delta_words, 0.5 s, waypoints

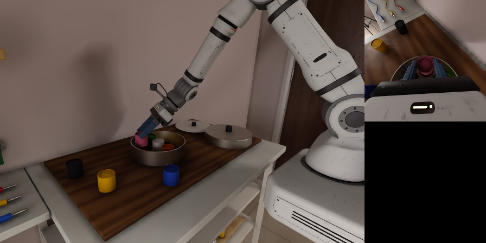R -136 263 683, -69 69 -22, -30 0 95, 43. Camera 357, 1 30 95, 100 -4 0

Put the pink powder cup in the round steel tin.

R right 1 down 30 close 10
